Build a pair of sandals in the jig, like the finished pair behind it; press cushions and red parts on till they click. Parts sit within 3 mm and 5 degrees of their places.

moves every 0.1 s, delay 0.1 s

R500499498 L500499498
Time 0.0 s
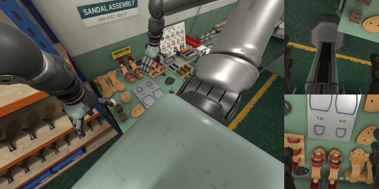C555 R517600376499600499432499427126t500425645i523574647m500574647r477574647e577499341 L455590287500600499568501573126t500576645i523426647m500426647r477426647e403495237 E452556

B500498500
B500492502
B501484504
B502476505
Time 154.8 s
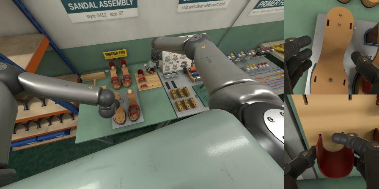C557 R523657417494598517403498478047t500472644i523509641m500537647r477533647e560554344 L453646327487582556595494531065t500542645i523459646m500460647r477459647e401547295 E481558

R475475463e513480499 L494494487490483489500
R472478459e508483499 L494497487490482489500
R472481458499500501500 L494499487490482489500
R471482457 L494499487490482489500
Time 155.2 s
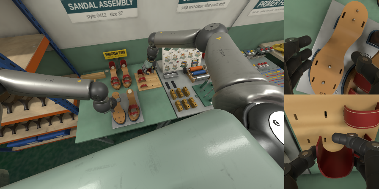C557 R514647403495598518403499478047t500472644i523510641m500537647r477533647e567546344 L451644322489591540583486554065t500542645i523459646m500459647r477459647e394545291 E481558

R471484457 L494499487490481490500e489489491
R471485457 L494500487489480492500e493487494
R471487456 L494501487489480493500e493496494
R470488456 L494504487489481494500e493504494
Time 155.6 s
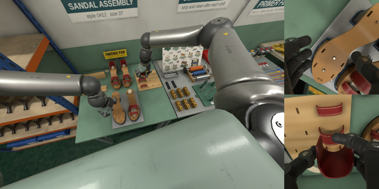C557 R501641385494598517403498478047t500472644i523510641m500537647r477533647e568542343 L449645316493597523561486578065t500542645i523459646m500459647r477459647e389543287 E481558

R471491456 L494506488489483495500e493508494
R470489457e479494501 L495504490491484495500e492506495
R471493456499499501500e475495501 L496507490492486496500
R472496458 L497508493494490498500
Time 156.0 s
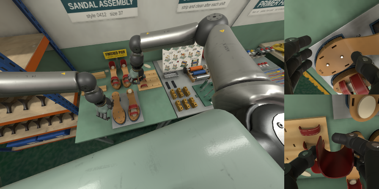C557 R489636366494598517403498478047t500472644i523510641m500537647r477533647e561540344 L446647311498600506538495593065t500542645i523459646m500459647r477459647e386543285 E481558

R479502467 L499505496497495499500
R486506477 L500501498499498500500
R494505489
R499502496
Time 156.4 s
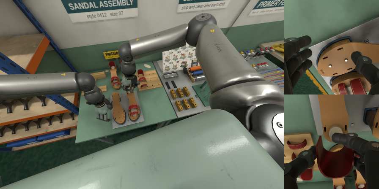C557 R480636352493598516403497477047t500472644i523510641m500537647r477533647e553540344 L446649310500600500528500596065t500542645i523459646m500459647r477459647e385546284 E481558

hold
hold
hold
hold
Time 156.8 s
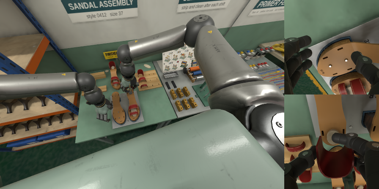C557 R479637351493598516403497477047t500472644i523510641m500537647r477533647e552541344 L446649310499600500528500596065t500542645i523459646m500459647r477459647e385546284 E481558

R501499500 L501499500
R501499501
hold
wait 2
R500504499
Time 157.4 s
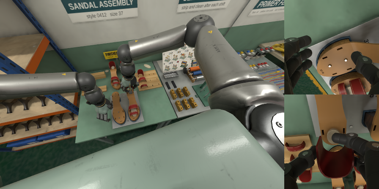C557 R479637352493598516403497477047t500472644i523510641m500537647r477533647e552541344 L446649310499600500528500596065t500542645i523459646m500459647r477459647e385546284 E481558

R500509499501499501500
R500511499
R501510499500499501500
R500507500t500533486r500472491
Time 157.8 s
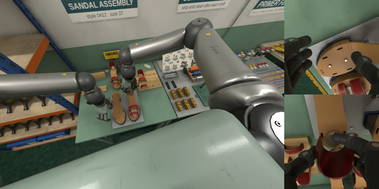C557 R479641352492598517403496476047t500472644i523510641m500537647r477533647e552543344 L446649310499600500528500596065t500542645i523459646m500459647r477459647e385546284 E481558

R501505499
R501504499
R501503499
R500503499
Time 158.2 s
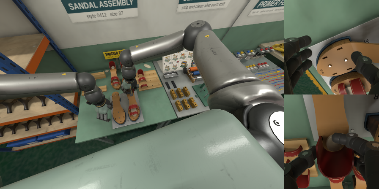C557 R479643352491598516403496476047t500472644i523510641m500537647r477533647e553545345 L446649310499600500528500596065t500542645i523459646m500459647r477459647e385546284 E481558

R500503499
hold
hold
R501504499
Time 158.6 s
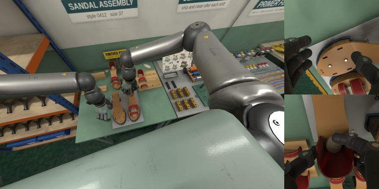C557 R479644352491598516403496476047t500472644i523510641m500537647r477532647e552546345 L446649310499600500528500596065t500542645i523459646m500459647r477459647e385546284 E481558

R501508499
R501512499
R501515499
R501516499t500536483m500471493r500475493
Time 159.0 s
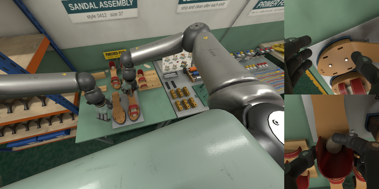C557 R478645353491598517403495476047t500472643i523510641m500537647r477532646e552546345 L446649310499600500528500596065t500542645i523459646m500459647r477459647e385546285 E481558

R501518499
R501518499
R501517498
R501512498
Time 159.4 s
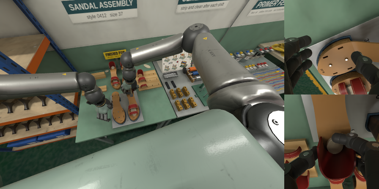C557 R478646354490598518403495475046t500474642i523510641m500539646r477534646e552547346 L445649311499600500528500596065t500542645i523459646m500459647r477459647e385546286 E481558

R501507498t500533486r500473494
R500503498
R500500498
R500499498
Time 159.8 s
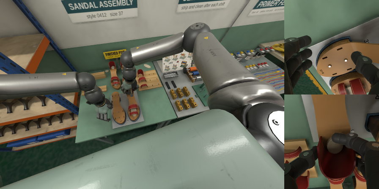C557 R478645353491598517403495475047t500474642i523510641m500539647r477534646e553547345 L446649310499600500528500596065t500542645i523459646m500459647r477459647e385546285 E481558

hold
hold
hold
Rt500526490m500476496r500479496 L500500499
R500499498t500509497m500492499r500493499e498497499
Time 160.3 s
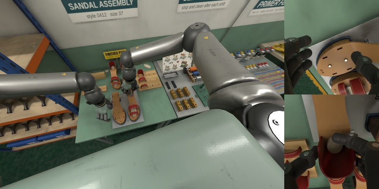C557 R479645352491598517403495475047t500474643i523510641m500539647r477535646e553546345 L446649310499600500528500596065t500542645i523459646m500459647r477459647e385546284 E481558

Rt500499500m500500501r500500501
Ri500501500m500501500r500501500
Ri500502500
Rt500500499m500501500r500501500
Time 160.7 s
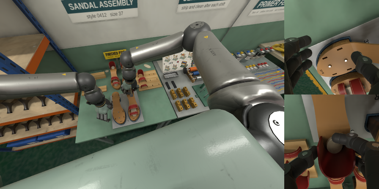C557 R479645352491598516403495476052t500471643i523510641m500541647r477537647e552546344 L446649310499600500528500596065t500542645i523459646m500459647r477459647e385546284 E481558

Rt500498500i500504501m500503500r500503500
Rt500491501i500512503m500507500r500507500
Rt500485501i500521504m500509499r500510499
R501498500t500482501i500528504m500510499r500511499
R501491500498500499500t500485501i500526503m500511500r500511500
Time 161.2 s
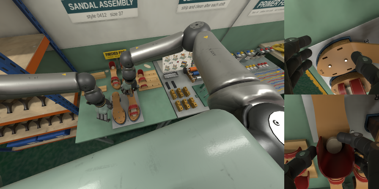C557 R479645352491598516403495476064t500465644i523521643m500547647r477542647e552546345 L446649310499600500528500596065t500542645i523459646m500459647r477459647e385546284 E481558

R500483500495500498500t500487501i500522502m500512500r500511500
R500475500492500497500t500488500i500517500m500512500r500511500
R500472500490500497500i500511500m500507500r500507500e492480498
R500473500491500497500t500495500m500502500r500503500e491473497
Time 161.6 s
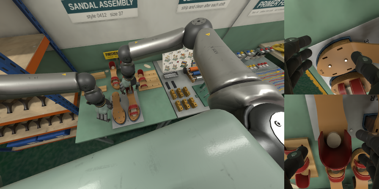C557 R479639352494599510403496476093t500449645i523549647m500560647r477556647e552542344 L446649310499600500528500596065t500542645i523459646m500459647r477459647e385546284 E481558

R500480500494500497500m500499500r500499500e489475496
R500488499m500497500r500498500
R500496499499500500500t500499500r500497500
R501499499m500497500r500497500
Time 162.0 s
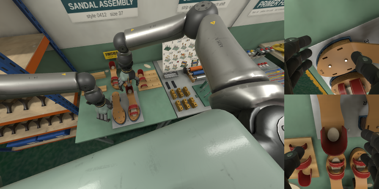C557 R479630352498600500403498476100t500444645i523555647m500562647r477558647e549532343 L446649310499600500528500596065t500542645i523459646m500459647r477459647e386546284 E481558

Rm500497500
Rm500497500
Rm500497500
Rm500497500 B502500503
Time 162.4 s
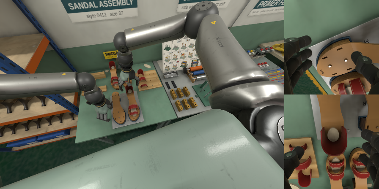C557 R479630352497600500403497476097t500444645i523555647m500559647r477555647e549532343 L446649310499600500528500596065t500542645i523459646m500459647r477459647e385546284 E481558

Rm500497500 B509499513
B519497528
B528496543
B536496554
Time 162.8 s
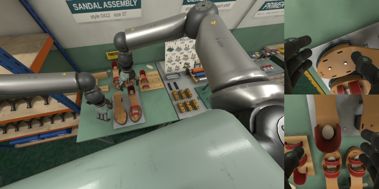C557 R478629353497600500403497476094t500444645i523555647m500556647r477555647e548532345 L445649311499600500528500596065t500542645i523459646m500459647r477459647e385546286 E481558

B543496562
B547496569
B548496573
B549496574
